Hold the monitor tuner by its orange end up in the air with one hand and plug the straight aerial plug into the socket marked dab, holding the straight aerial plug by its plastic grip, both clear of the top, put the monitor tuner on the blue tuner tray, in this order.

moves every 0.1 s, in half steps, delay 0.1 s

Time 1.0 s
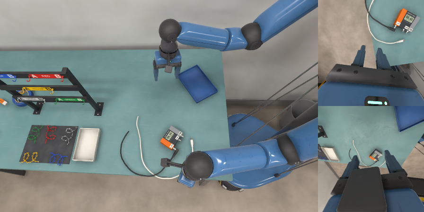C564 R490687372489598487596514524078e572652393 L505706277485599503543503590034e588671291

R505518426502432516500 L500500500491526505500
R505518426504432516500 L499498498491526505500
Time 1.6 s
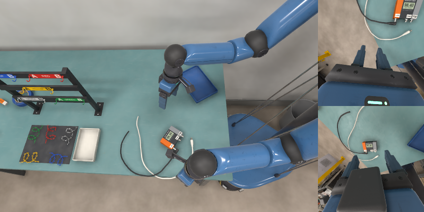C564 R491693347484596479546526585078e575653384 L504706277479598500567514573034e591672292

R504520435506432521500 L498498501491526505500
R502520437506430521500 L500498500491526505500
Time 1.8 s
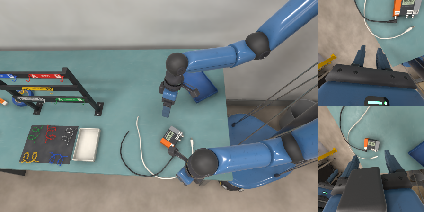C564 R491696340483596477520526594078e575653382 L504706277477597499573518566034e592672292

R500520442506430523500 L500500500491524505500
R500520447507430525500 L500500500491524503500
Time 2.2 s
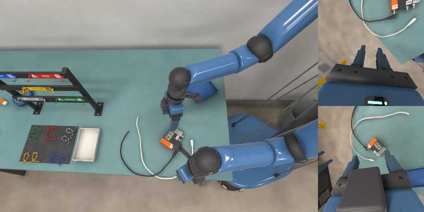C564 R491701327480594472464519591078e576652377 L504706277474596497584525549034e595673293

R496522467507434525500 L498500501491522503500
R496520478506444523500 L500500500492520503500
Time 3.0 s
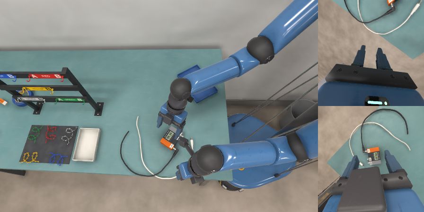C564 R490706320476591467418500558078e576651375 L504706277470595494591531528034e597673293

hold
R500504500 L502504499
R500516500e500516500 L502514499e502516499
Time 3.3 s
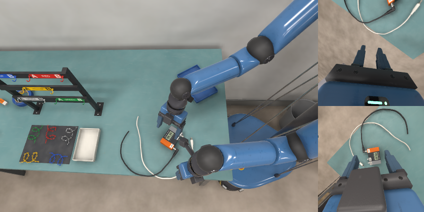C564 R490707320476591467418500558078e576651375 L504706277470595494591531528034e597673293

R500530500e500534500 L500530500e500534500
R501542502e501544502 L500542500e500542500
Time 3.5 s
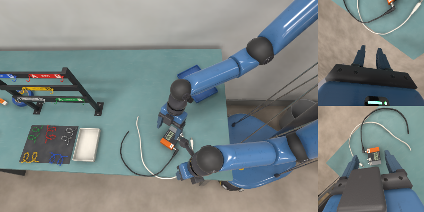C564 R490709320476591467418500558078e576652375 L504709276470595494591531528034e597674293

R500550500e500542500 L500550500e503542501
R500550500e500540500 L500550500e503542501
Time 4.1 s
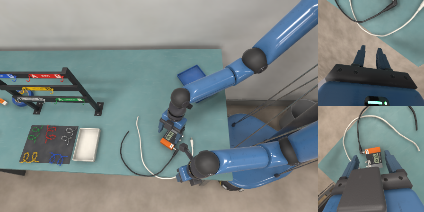C564 R490724320476591467418500558078e576666375 L504723276470595494591531529034e597688293

R501540502e500540500 L500540500e500540500
R500538500e500540500 L500538500e500540500
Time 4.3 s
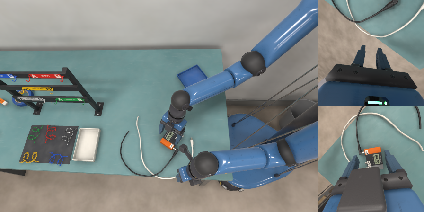C564 R490729320476591467418500558078e576670375 L504728277470595494591531529034e597692293

R500532500e500540500 L500532500e498540501
R500522500e500536500 L502520499e497536499
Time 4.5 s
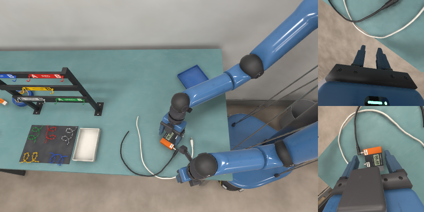C564 R490733320476591467418500558078e576675375 L504732277470595494591531529034e597697293

hold
L500500500
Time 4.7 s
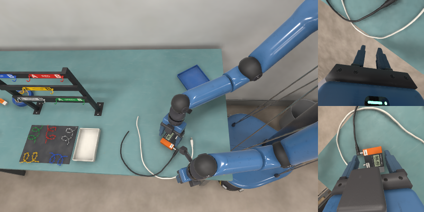C564 R490735320476591467418500558078e576679375 L504734277470595494591531529034e597701293

hold
hold
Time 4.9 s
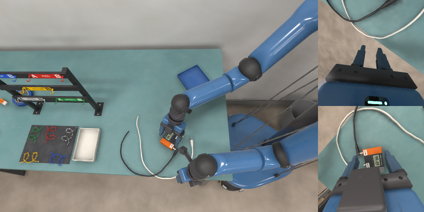C564 R490735320476591467418500558078e576679375 L504734277470595494591531529034e597701293

hold
R497508499
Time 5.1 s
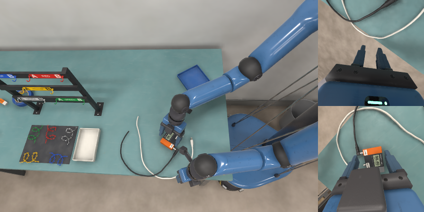C564 R490735320476591467418500558078e576679375 L504734277470595494591531529034e597701293

R494518496
R490530491
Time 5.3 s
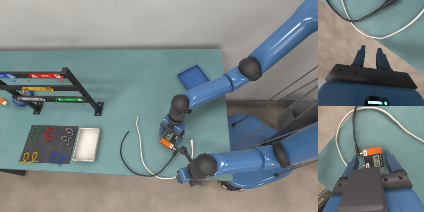C564 R489736320476591467418500558078e575679375 L504734277470595494591531529034e597701293

R490536489
R490532489
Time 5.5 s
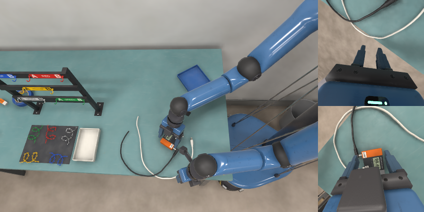C564 R488740319476591467418500558078e574678374 L504734277470595494591531529034e597701293

R492528490
R495518493
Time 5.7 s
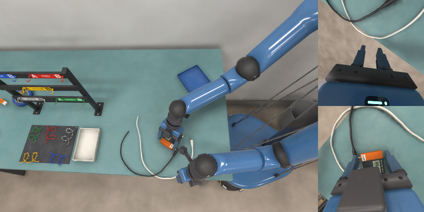C564 R487743318476591467418500558078e572675372 L504734277470595494591531529034e597701293

R499510496
hold
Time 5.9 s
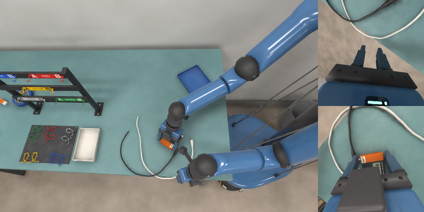C564 R487745317476591467418500558078e570673371 L504734277470595494591531529034e597701293

hold
hold
R500502500500500500460
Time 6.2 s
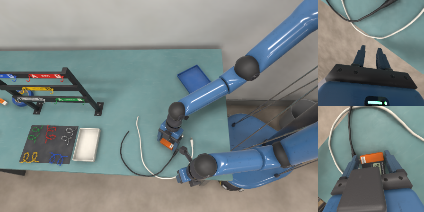C564 R487745317476591467418500558078e570673371 L504734277470595494591531529034e597701293

R500502500500500500460
R500502500500500500460
hold
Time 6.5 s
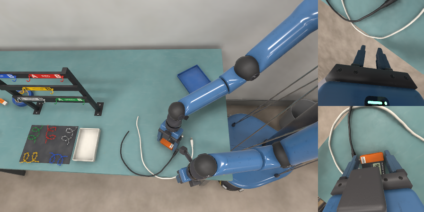C564 R487745317477591467418500558078e570673371 L504734277470595494591531529034e597701293

R500500500500500500460
R500500500500500500490
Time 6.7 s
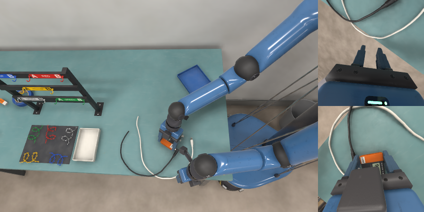C564 R487745317477591467418500558069e570673371 L504734277470595494591531529034e597701293

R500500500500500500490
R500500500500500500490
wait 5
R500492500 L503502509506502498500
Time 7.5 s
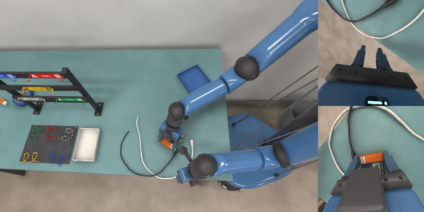C564 R487745317477591467418500558069e570673371 L504734277470595494591531529034e597701293

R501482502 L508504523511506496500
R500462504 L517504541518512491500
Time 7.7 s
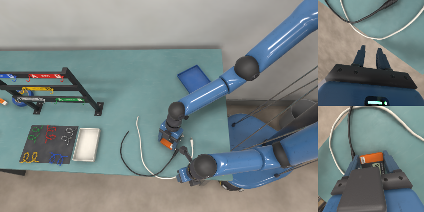C564 R487744317477591467418500558069e570673371 L504734278471596497591529528034e597701293

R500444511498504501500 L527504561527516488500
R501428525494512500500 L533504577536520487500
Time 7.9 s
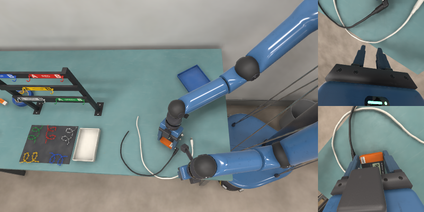C564 R487740317476591467419500558070e571674372 L506735283474596506594523526034e597701293

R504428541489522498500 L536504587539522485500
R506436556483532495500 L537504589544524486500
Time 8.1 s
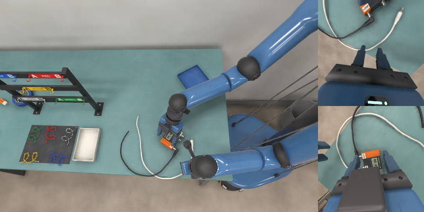C564 R487731321474590465422502563066e574678374 L510736292480596522597515521034e597701293

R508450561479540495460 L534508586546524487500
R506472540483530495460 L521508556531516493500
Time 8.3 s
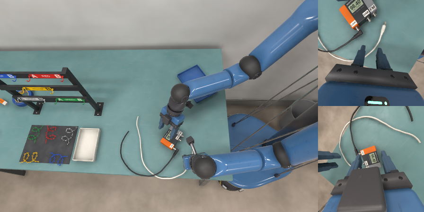C564 R488725327471588463432508572059e577682378 L514736302488591539599507514034e597701293

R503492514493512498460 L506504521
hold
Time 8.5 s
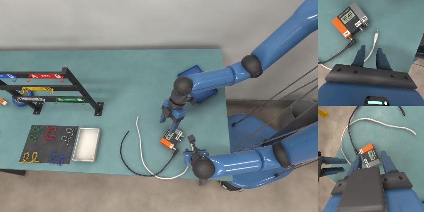C564 R488722331468586461439513578059e580685382 L516737307492588547599504510034e597701293

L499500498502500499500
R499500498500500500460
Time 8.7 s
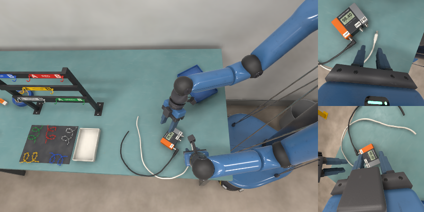C564 R488723331468586461439513578039e580685382 L516737307492588548599504510034e597701293

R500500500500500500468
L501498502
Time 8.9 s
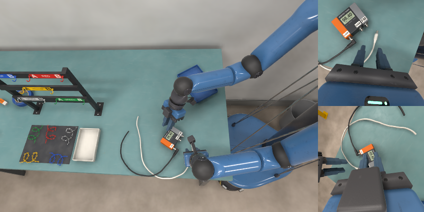C564 R488723330468586461439513578019e580685382 L516737307492587548599504510034e597701293

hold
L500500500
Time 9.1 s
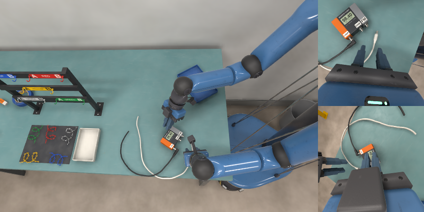C564 R488723331468586461439513578002e580685382 L516737307492587548599504510034e597701293

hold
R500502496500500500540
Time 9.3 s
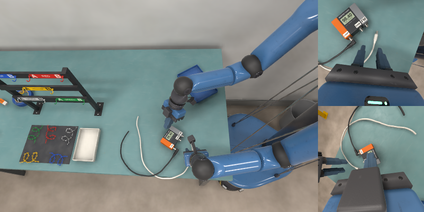C564 R488723331468586461439513578000e580685382 L516737307492587548599504510034e597701293

R501508491500500500540
R500520483504494500540
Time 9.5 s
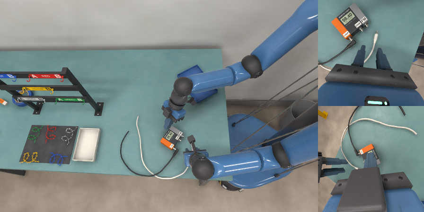C564 R488723330468586461439513578000e580685382 L515737307492587548599504510034e597701293

R502534471511486500540
R502544465517476500540
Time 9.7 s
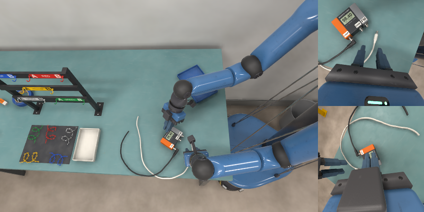C564 R488726328469587462436511576013e580684381 L516737307492587548599504510034e597701293

R501548463523466498540
R499550468523466498540
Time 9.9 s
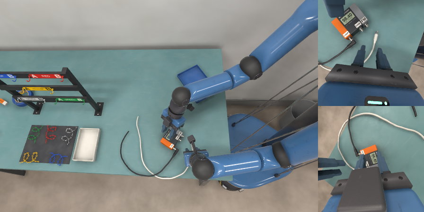C564 R488731324473590466428505570042e578682378 L516737307492587548599504510034e597701293

R497550474515478499529
R495546481506490500500
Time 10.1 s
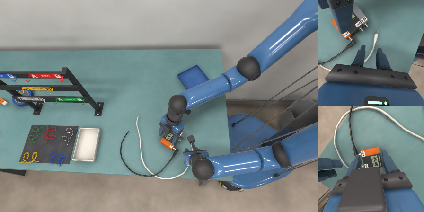C564 R488737320478593470421501561071e573677374 L515737307492587548599504510034e597701293

R495536487
R495526491
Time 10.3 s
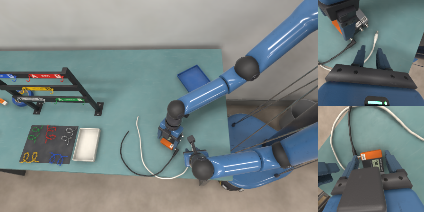C564 R487742318479593471419500559078e570673371 L515737307492587548599504510034e597701293

R496516495
R499508496500500500460
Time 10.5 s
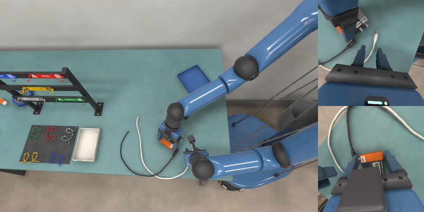C564 R487745317479593471419500559078e568671370 L515737307492587548599504510034e597701293

R499504498500500500460
R500500500500500500460
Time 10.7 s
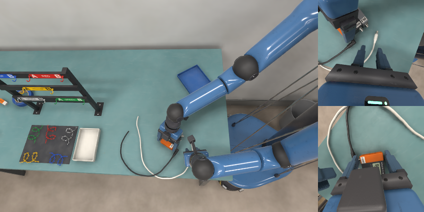C564 R487745317479593471419500559078e568670369 L515737307492587548599504510034e597701293

hold
R500500500500500500460
